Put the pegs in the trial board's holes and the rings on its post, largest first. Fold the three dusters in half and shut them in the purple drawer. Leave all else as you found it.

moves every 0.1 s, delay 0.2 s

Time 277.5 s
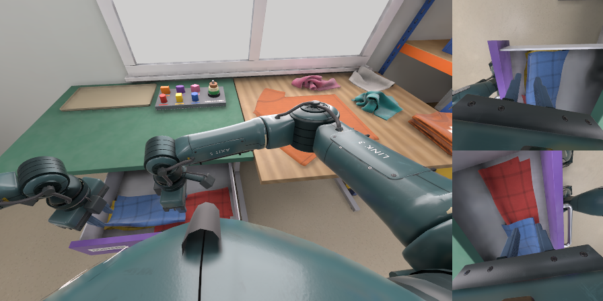C549 R472616298500600500509500400036e545554310 L417620289499600501519499598023e368546235 E494549

R524482514 L505492504500519501500
R524482514500500500504 L505492504500519502497e501499508
R525482514 L506492504500519502500e500498507
R526482513 L506493503501519501500e501499505
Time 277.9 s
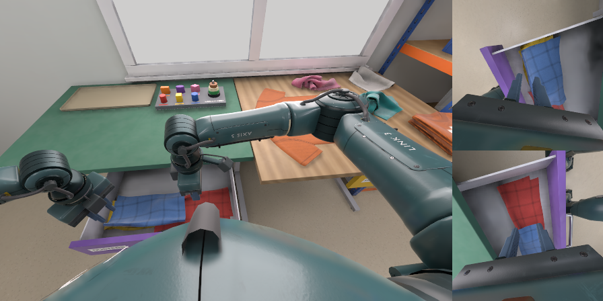C549 R482608304500600500509500400040e555549312 L419617291497600502545500589020e368546237 E494549

R529485512 L505495502501519501500e501499504
R532487511500500499505 L505496502501519501500
R536488510 L506497502501519501500
R537489509500500500503 L506498501502519501497
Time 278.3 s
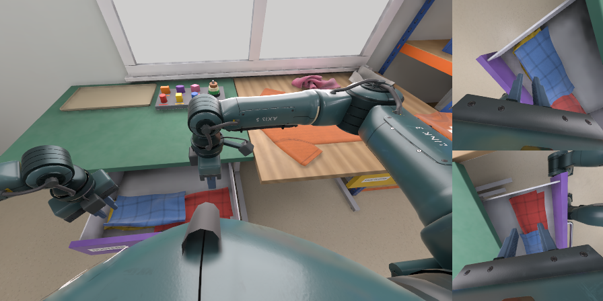C549 R494601309500600500509500400044e567545313 L422614292496600504568500573020e368546240 E494549

R537490510500500500500 L505498501502519500500
R537490509500500500503 L505498501501519500500
R538490509 L505498501501519501500
R538490509500500499503 L506498502502519501500
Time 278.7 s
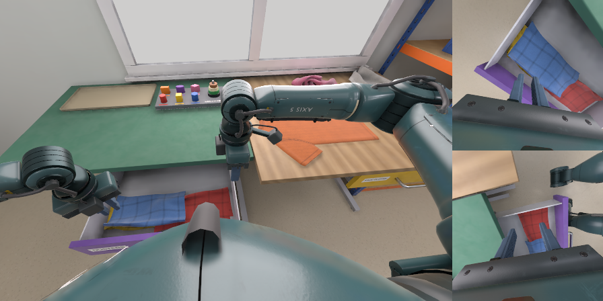C549 R509596313500600500509500400051e582542309 L424613293497600507585499552017e368546241 E494549

R537489509 L505498501502519501500
R537489509500500499503 L505499501501519501500
R538490510 L505499501501519501500
R537490509500500500503 L506498501502519500497
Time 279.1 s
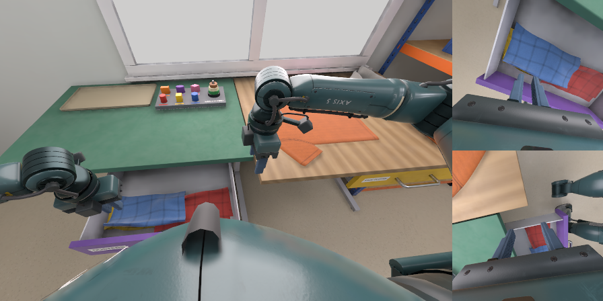C549 R525592317500600500509500400057e597539303 L426612293498599511596499526017e369546241 E494549

R534491508 L506498501502518500500
R529492507 L504499501501515500500
R521494506 L503499501501510501500
R512496503 L501499501501506500500
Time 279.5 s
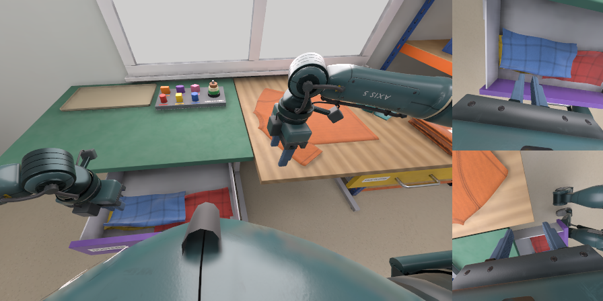C549 R539588320500600500509500400060e609538295 L428612293500599513600500500014e369546241 E494549

R505499501 L501500500500503500500
hold
hold
R500500500
